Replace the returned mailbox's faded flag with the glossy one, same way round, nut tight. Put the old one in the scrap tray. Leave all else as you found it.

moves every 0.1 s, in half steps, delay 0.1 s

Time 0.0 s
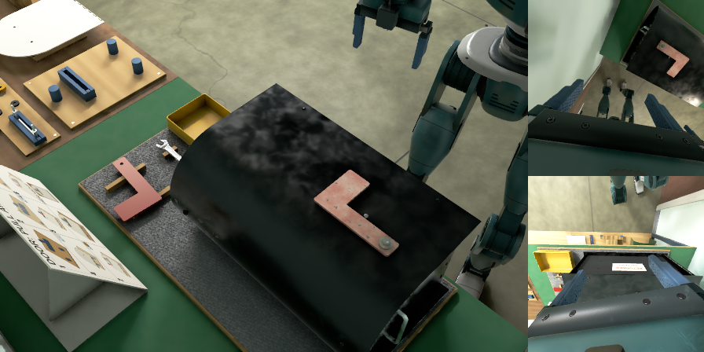C550 R563679474500600501585500447110e524634538 L608636386500600500415500553110e663606430

hold
B501498502
B503494506
B506489511
B508483517
B511477522
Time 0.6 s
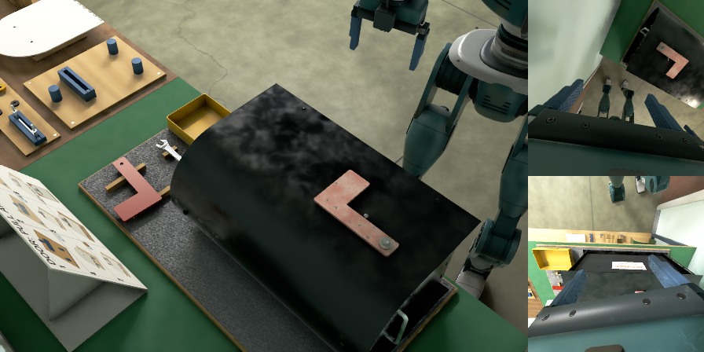C550 R560679472500600501587500450110e519634534 L607636385500600500413500550110e661606431

B514473527
B516470530
B517467533
B517466535
B518465536
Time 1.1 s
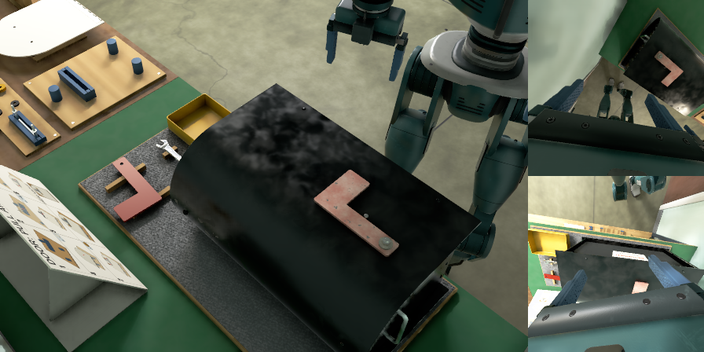C550 R547679462500600501592500461110e500634519 L605636381500600500408500539110e653606433

B518465535
B517466534
B516469531
B514472528
B512476524
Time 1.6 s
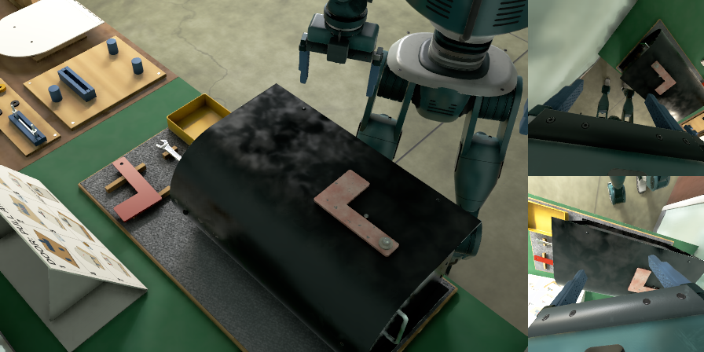C550 R536679451500600501596500472110e482634502 L602636377500600500404500528110e644606435

B510480520
B508486515
B504492509
hold
hold
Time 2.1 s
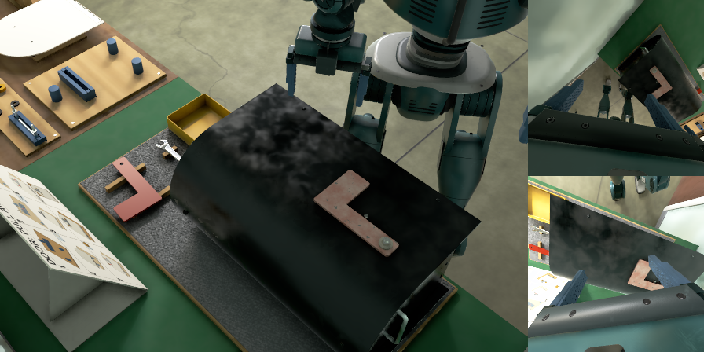C550 R532679445500600501597500477110e475634494 L602636376500600500403500523110e641606435

hold
hold
R502502496500506500460
R510506478500536500460 L503498500499496498500
R518510456500570500460 L504496499497490497500
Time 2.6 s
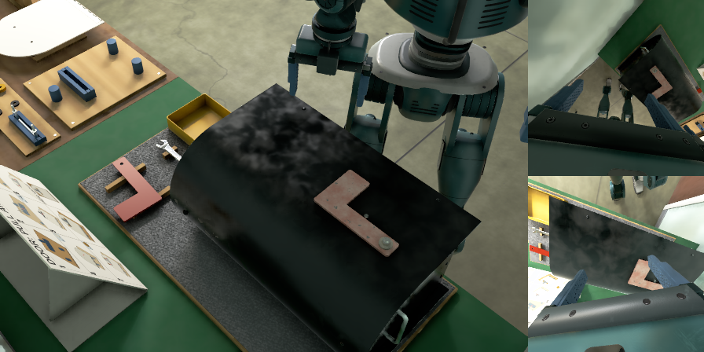C550 R533680444500600501594500466099e476634492 L602636376500600500403500522110e641606435

R523512447502594499460 L506496498496488495500
R523512447499606498460e526482460 L506496498496488495500e504500499
R521510451499610498460e526480465 L507494499495486494500
R521508453499608498460e527482467 L509496498495484494500
R519510455500608500460e525486468 L507494499495484494500e502502499
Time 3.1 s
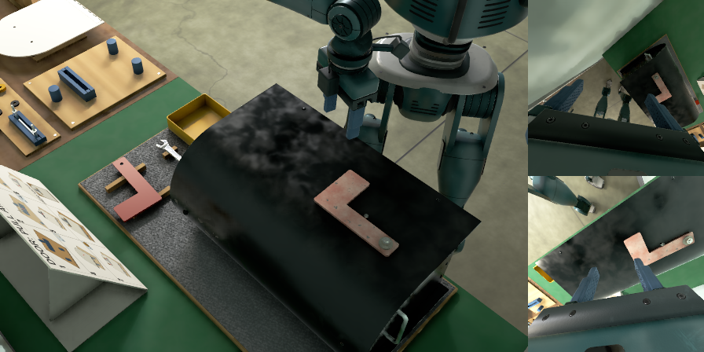C550 R539683430501600501526501403054e483630481 L604634375506600496401506509110e641605436

R516510457500608500467e527486470 L507494499495484494500
R518510459500608500500e526486472 L509494498493482495500e504500499
R518508459499610498500e528486474 L509492498493482495500e503500500
R517508462499610498500e528488474 L509492498493482495500
R516510460500608500500e529488473 L509492498492482494500
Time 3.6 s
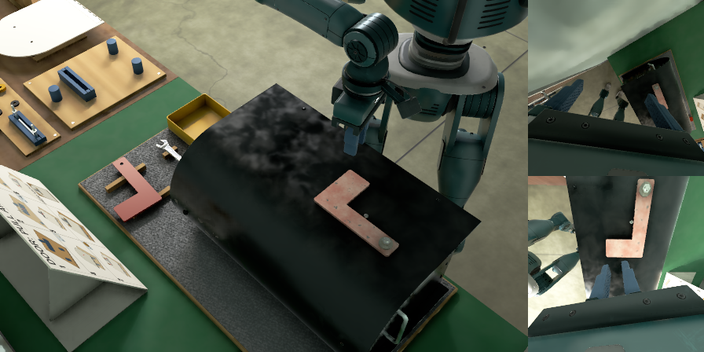C550 R543685420501600500439501421021e490627475 L606633375511599492401510494110e642605436

R516510460500610500500e532488473 L509492498492482494500
R517510462500610500500e533488474 L509492498492482494500
R517510462500608500500e533492474 L509492498493482495500
R518510459500608500500e536490475 L507492499493482495500
R518510459500610500500e539490475 L509492498490484495500
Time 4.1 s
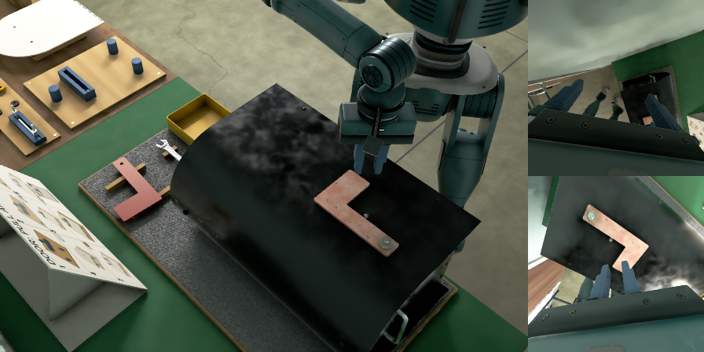C550 R548688408500600500402500521021e501623466 L608630374519597487404515474110e641603437

R518510459500610500500e541492474 L509492498490484495500
R519510458500608500500e543496474 L510492499492484496500
R519512455500608500500e546500471 L507492499492484496500
R520514452500608500500e549502471 L507492499493486498500e502500499
R521514451499608498500 L506492500495488497500e503500497
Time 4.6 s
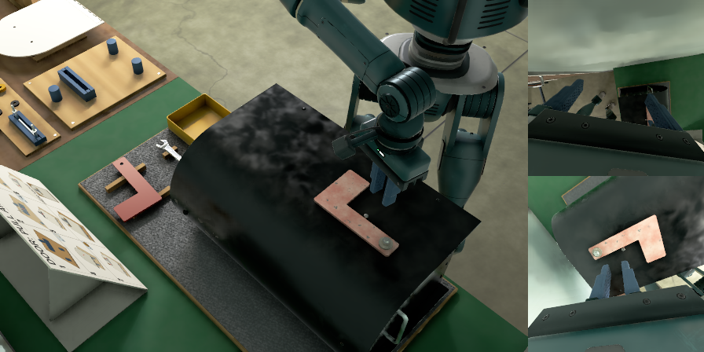C550 R553691396499600500468500595021e513623458 L611628374524595483410516460110e641602439

R523516449499600498500 L507496499495488497500e502500499
R521514451502586499500 L504496499493490498500
R513510468502552499500
hold
R500500500498502501500
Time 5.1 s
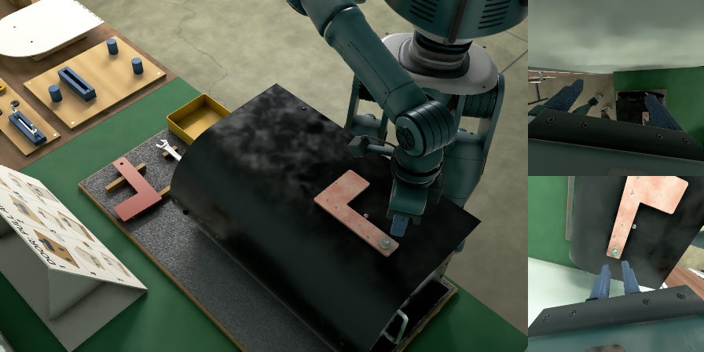C550 R557694386500600500528499596021e524626452 L612627374527594481413515453110e642601439

R498498501
hold
R499502498
R494518502
R490536503
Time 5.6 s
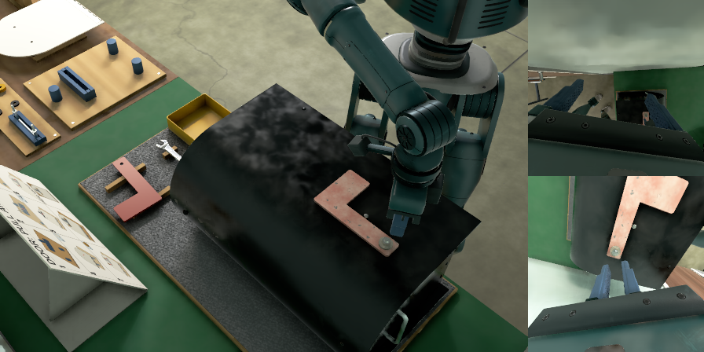C550 R556695386500600500528500596021e523626452 L612627374527594481413515453110e642601439

R488546505
R490548503
R494540502
R498532501500500500479
R500518500
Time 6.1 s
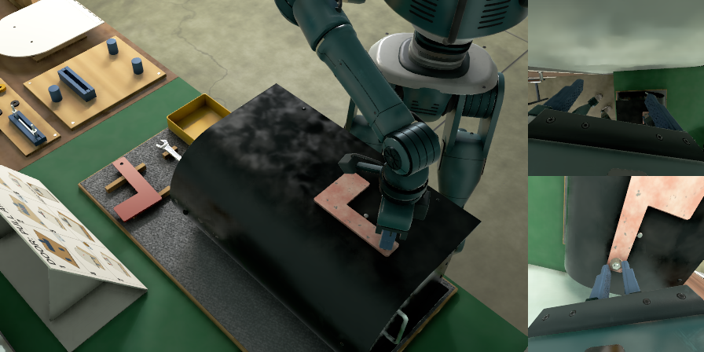C550 R554707387500600500528500596019e521631451 L612627374527594481413515453110e642601439

R500506500
hold
R499500498500492500500
R499500498500454500500
R499500498499414498500
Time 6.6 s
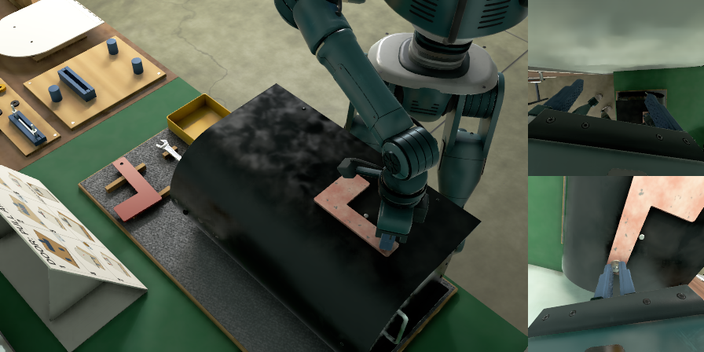C550 R554707387500600500514500599012e521632451 L612627374527594481413515453110e642601439

R499500498499394498500
R499500498497390500500
R499500498497390500500
R499500498497390500500
R499500498497390500500
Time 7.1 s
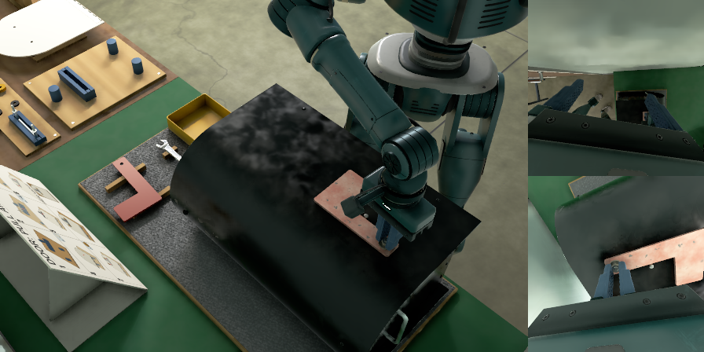C550 R554707387500600500424500565012e518636451 L612627374527594481413515453110e642601439

R499500498497388500500
R499500498497390500500
R499500498499390498500e496504501
R499500498499388498500
R499500498499390498500
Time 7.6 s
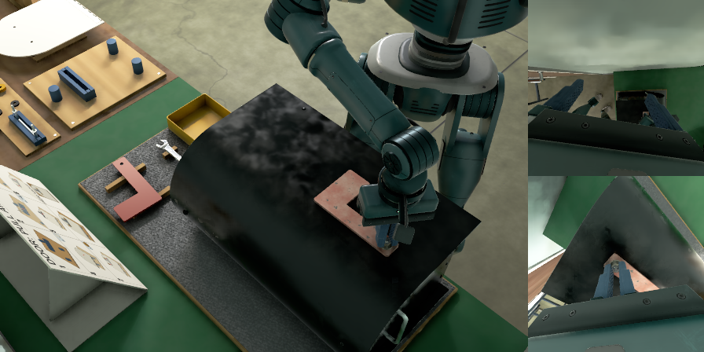C550 R554707387500600500406500467012e517638451 L612627374527594481413515453110e642601439

R499500498499390498500
R499500498499390498500
R499500498499388498500
R497500500499390498500
R497498500499390498500
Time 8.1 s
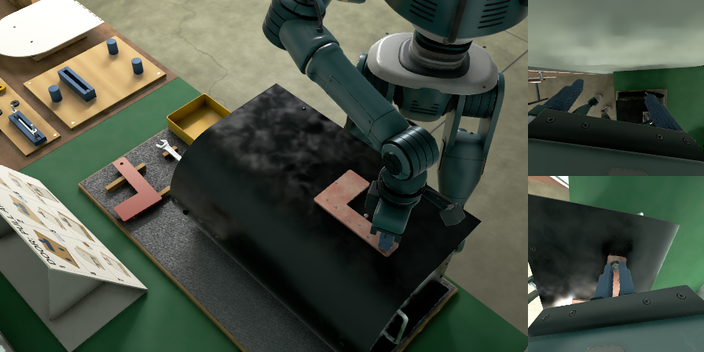C550 R554707387500600500480500402012e516642451 L612627374527594481413515453110e642601439

R497498500497390500500
R497498500498388501500
R497500500498388501500
R497500500498390501500e500500500
R497500500500390500500
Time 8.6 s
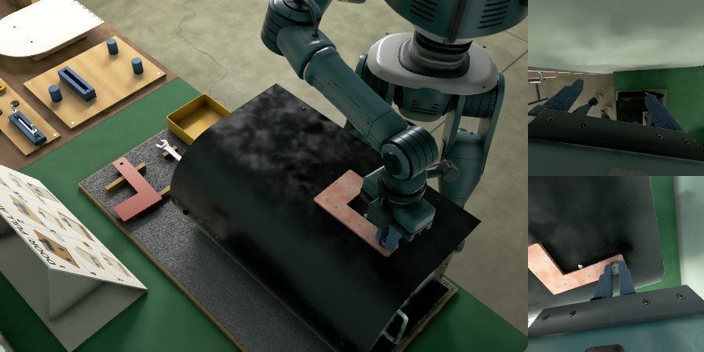C550 R554707387500600500574500433012e515644451 L612627374527594481413515453110e642601439

R497500500500390500500
R497500500498398501500
R497500500498436501500
R497500500500476500500
R497500500500496500500
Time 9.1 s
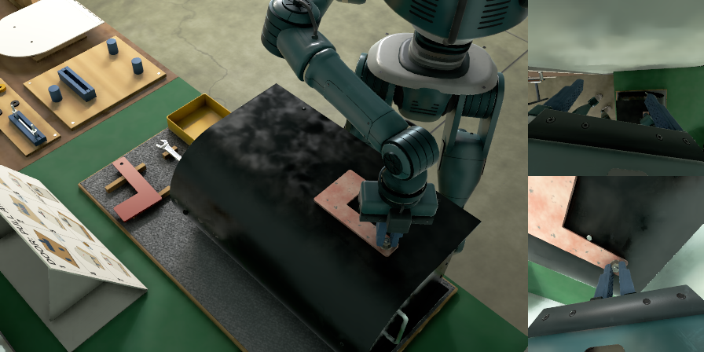C550 R555707387500600500600500496012e515645451 L612627374527594481413515453110e642601439

hold
R497500500500500500510
R497500500500500500508
hold
hold
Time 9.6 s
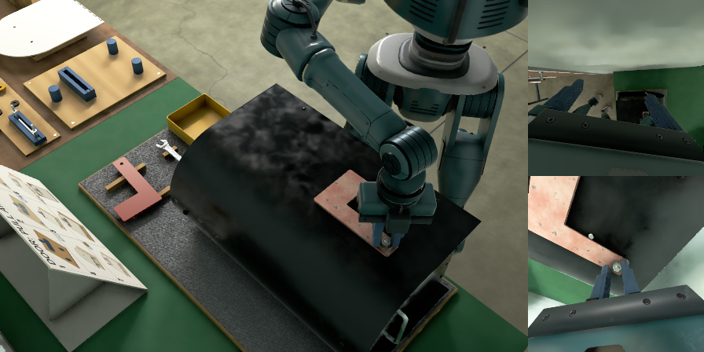C550 R554707387500600500600500497020e515645451 L612627374527594481413515453110e641601439

R501500502500510500500
R501500502500550500500
R502500499500592500500
R502500499500612500500
R503500500502614499500e504488499
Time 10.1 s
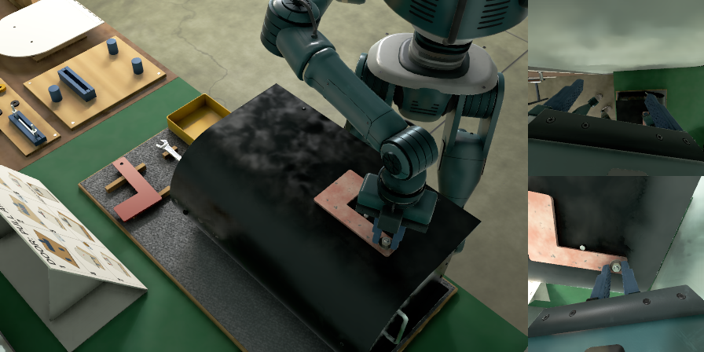C550 R554707387500600500582500443020e515644451 L612627374527594481413515453110e642601439

R503500500502616499500
R502498499500618500500
R500500500500616500500
R501500502500616500500
R500500500502616499500
